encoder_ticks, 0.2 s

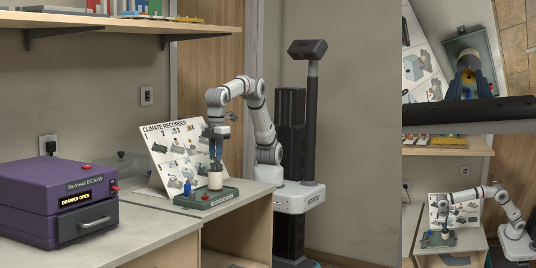R joints -10 31 67 0 82 -159, 661 104 157, 0 -1 -100, 19 98 -1, 23. Torso joints 299. Camera 2297 1236 555, -80 -58 -15, -59 81 0
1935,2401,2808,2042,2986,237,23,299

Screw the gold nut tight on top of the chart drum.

1935,2401,2815,2042,2978,237,0,299
